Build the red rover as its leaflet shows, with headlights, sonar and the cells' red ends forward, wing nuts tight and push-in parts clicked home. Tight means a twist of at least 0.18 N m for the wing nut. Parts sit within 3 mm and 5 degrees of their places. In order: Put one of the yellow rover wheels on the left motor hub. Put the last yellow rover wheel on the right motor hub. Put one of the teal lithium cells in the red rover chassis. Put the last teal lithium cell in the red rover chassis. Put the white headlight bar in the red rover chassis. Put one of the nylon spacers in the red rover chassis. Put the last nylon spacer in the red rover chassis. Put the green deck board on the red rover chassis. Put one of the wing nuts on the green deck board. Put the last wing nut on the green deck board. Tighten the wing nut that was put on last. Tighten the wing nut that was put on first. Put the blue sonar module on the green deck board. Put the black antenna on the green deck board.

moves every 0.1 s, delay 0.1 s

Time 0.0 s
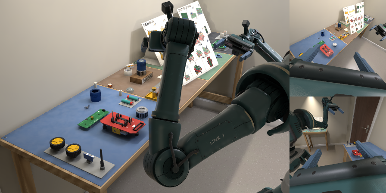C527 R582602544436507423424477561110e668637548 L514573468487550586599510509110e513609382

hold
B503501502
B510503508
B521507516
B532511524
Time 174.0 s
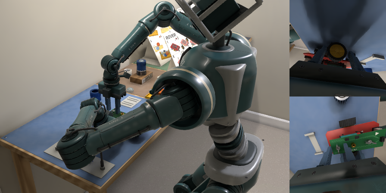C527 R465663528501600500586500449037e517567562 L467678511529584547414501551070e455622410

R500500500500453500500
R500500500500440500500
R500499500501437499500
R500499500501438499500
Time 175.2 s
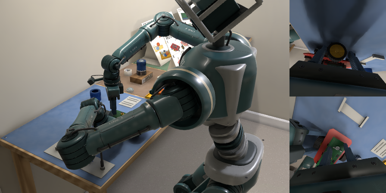C527 R465663529500600500466500594037e517580574 L467678511529584547414501551070e455622410

R500500500501441499500
R500501500501462500500
R500500500500485500500
hold
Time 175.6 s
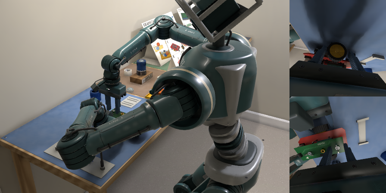C527 R465663529500600500414500552037e518583576 L467678511529584547414501551070e455622410

hold
R500500500500501500463
hold
hold
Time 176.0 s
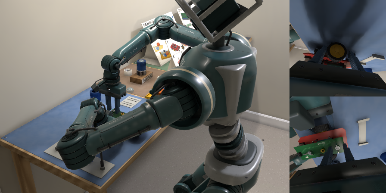C527 R465663529500600500414500551029e518584576 L467678511529584547414501551070e455622410

hold
hold
hold
R500500500500504500500
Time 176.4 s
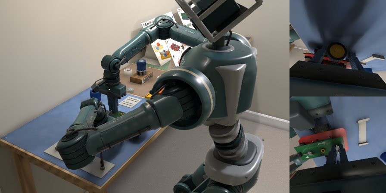C527 R465663528500600500414500552011e518584576 L467678511529584547414501551070e455622410

R500500500500525500500e500493497
R500500500500547501500
R500500500500559501500
R500500500499562501500
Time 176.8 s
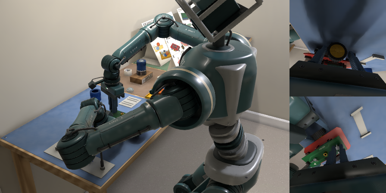C527 R465663528500600500445500583011e518581575 L467678511528584547414501551070e455622410

R500500501499563501500
R500500501500563501500e499487492
R499500500500563501500
R499500500500563501500
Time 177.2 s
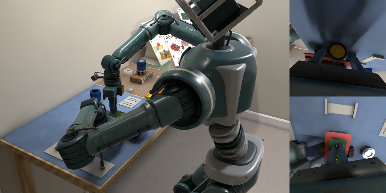C527 R465663529500600500531500595011e518578573 L467678511529584547414501551070e455622410

R500500500499562501500
R500500500499563501500
R500500500499563501500e500485488
R500500500500563501500
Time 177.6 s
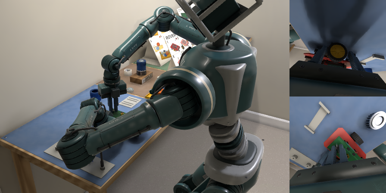C527 R465663528500600500594500535011e517573569 L467678511529584547414501551070e455622410

R500500500500562501500
R500500500500558501500
R500500500499538500500
hold
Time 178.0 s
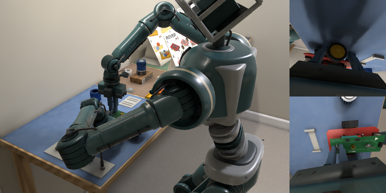C527 R465663528500600501589500453011e517567563 L467678511529584547414501551070e455622410

R500500500500503500500
hold
hold
R500500500500499500526
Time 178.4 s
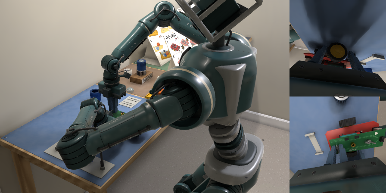C527 R465663528501600500585500448011e517567563 L467678511529584547414501551070e455622410

hold
hold
hold
hold
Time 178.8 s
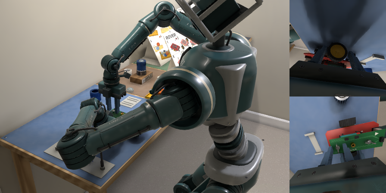C527 R465663528501600500586500449036e517567563 L467678511529584547414501551070e455622410

hold
R500500500500496500500
R500500500500475500500
R500500500500453500500
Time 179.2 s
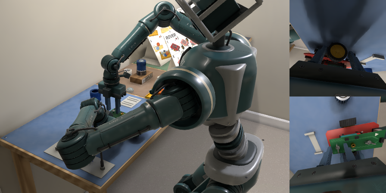C527 R465663528500600500589500453037e517567563 L467678511529584547414501551070e455622410

R500500501501440500500
R500500500501438499500
R500500500501438499500
R500500500500437499500
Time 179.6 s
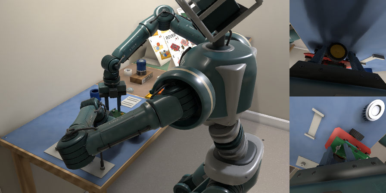C527 R465663528500600501594499534037e517571568 L467678511529584547414501551070e455622410

R500500500500437500500
R500500500501438500500
R500500500501437499500
R500500500501437499500e500509505
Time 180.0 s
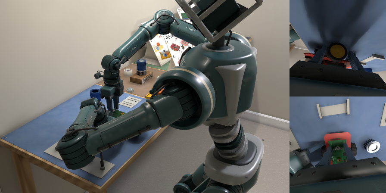C527 R465663529500600501531500595037e517577572 L467678511529584547414501551070e455622410

R500501500500438499500
R500500500500437499500
R500500500500437499500
R500500500501441500500
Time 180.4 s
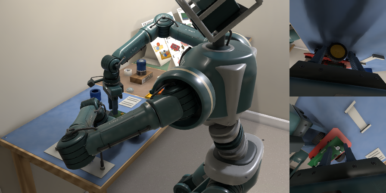C527 R465663529500600500445500584037e517581575 L467678511529584547414501551070e455622410

R500501500500462500500
hold
R500500500500498500500
hold
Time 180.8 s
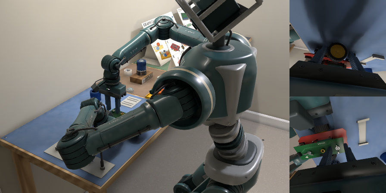C527 R465663529500600500414500551037e518584576 L467678511529584547414501551070e455622410

R500500500500500500463
R500500500
hold
hold
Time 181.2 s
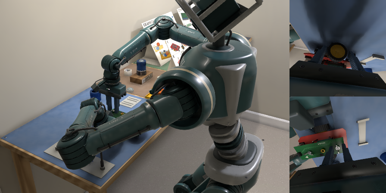C527 R465663529500600500414500551022e518584576 L467678511529584547414501551070e455622410

hold
hold
R500500500500504500500
R500500500500525500500e500493497
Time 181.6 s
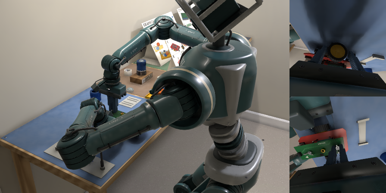C527 R465663529500600500414500552011e518584576 L467678511529584547414501551070e455622410

R500500500500548500500
R500500500500560501500
R500500500499563501500
R500500500499563501500
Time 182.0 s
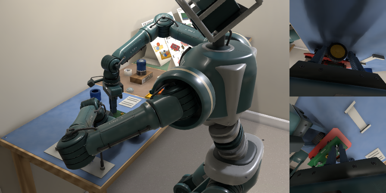C527 R465663529500600500465500594011e517581575 L467678511529584547414501551070e455622410

R500500500500563501500e499488492
R500500500500563501500
R500500500499563501500
R500500500499563500500e499487490
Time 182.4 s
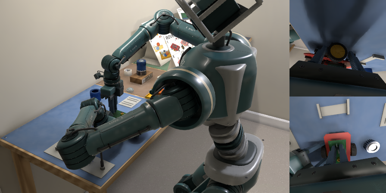C527 R465663529500600501552500586011e517577572 L467678511529584547414501551070e455622410

R500500499499562500500
R500500499500562501500
R500500499500563501500
R500500500499563501500
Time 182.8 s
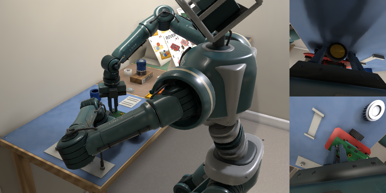C527 R465663529500600501599500514011e517572568 L467678511529584547414501551070e455622410

R500500500499559501500
R500500500500537501500
R500500500500515500500
hold
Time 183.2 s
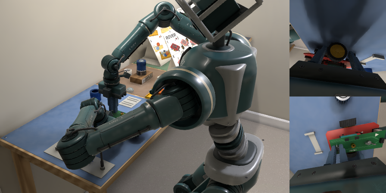C527 R465663528500600500586500449011e517567563 L467678511529584547414501551070e455622410

R500500500500500500500
R500500500500499500526
hold
hold
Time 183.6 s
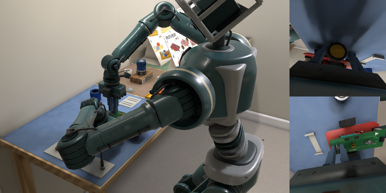C527 R465663528500600500586500449019e517567563 L467678511529584547414501551070e455622410

hold
hold
hold
R500500500500496500500
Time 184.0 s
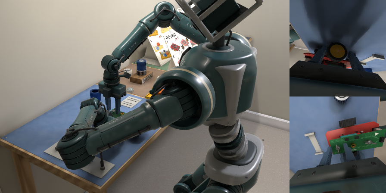C527 R465663528500600500586500449037e517567563 L467678511529584547414501551070e455622410

R500500500500475500500
R500500500501453500500
R500500500501441499500
R500500500501438499500
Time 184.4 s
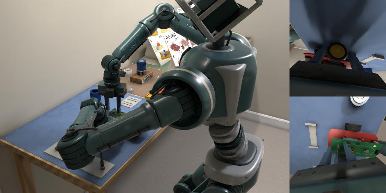C527 R465663528500600501600500491037e517569566 L467678511529584547414501551070e455622410

R499500500500437499500
R500500500500438500500
R500500500500437500500
R500500500501438499500
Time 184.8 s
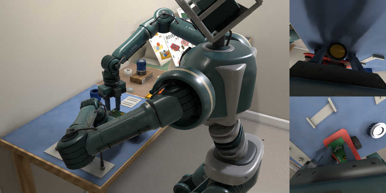C527 R465663528500600500569500572037e517575571 L467678511529584547414501551070e455622410

R500500500501437499500e500509505
R500500500501437499500
R500500500500437500500
R500500500500438500500
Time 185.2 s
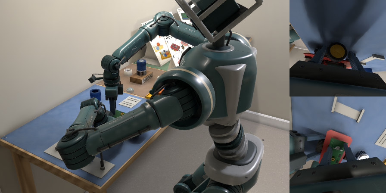C527 R465663529500600501487499599037e517579573 L467678511529584547414501551070e455622410

R500500500500438499500
R500500499501442499500
R500500500501462500500
R500500500500485500500
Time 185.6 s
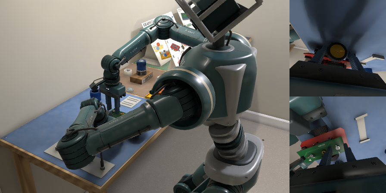C527 R465663528500600500417500556037e518584576 L467678511529584547414501551070e455622410

hold
hold
R500500500500500500463
hold
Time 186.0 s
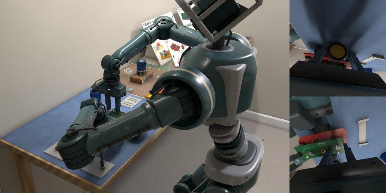C527 R465663528500600500414500551037e518584576 L467678511529584547414501551070e455622410

R500500500
hold
hold
hold
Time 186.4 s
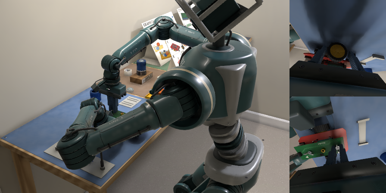C527 R465663528500600500414500551012e518584576 L467678511529584547414501551070e455622410

R500500500500505500500
R500500500500525500500e500493497
R500500500500548501500
R500500500499560501500
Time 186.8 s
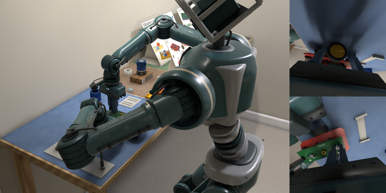C527 R465663528500600500428500570011e518583576 L467678511529584547414501551070e455622410

R500500500499562501500
R500500500500562501500
R500500500500563500500e499487492
R500500500499563501500
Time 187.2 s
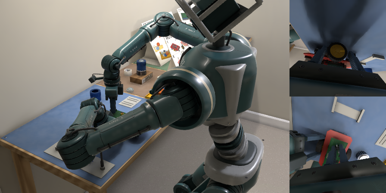C527 R465663528500600500509500600011e518580574 L467678511529584547414501551070e455622410

R500500500499562501500
R500500500500563501500
R500500500500562500500
R500500500499563500500e500486488
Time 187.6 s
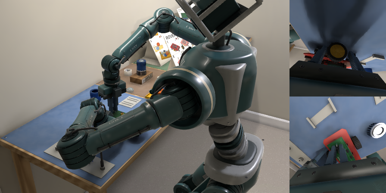C527 R465663528500600501583500555011e517575571 L467678511529584547414501551070e455622410

R500500500499563501500
R500500500500562501500
R500500500500558501500
R500499500500538501500
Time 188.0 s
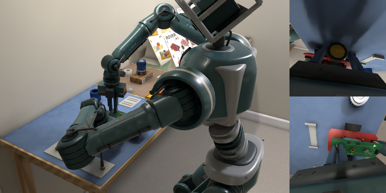C527 R465663528500600500595500470011e517569565 L467678511529584547414501551070e455622410

R500499500500515500500
hold
hold
hold
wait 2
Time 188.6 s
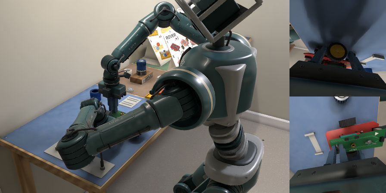C527 R465663528501600501586500449011e517567563 L467678511529584547414501551070e455622410

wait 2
R500498500500500501526
hold
R500499500500500500500
hold
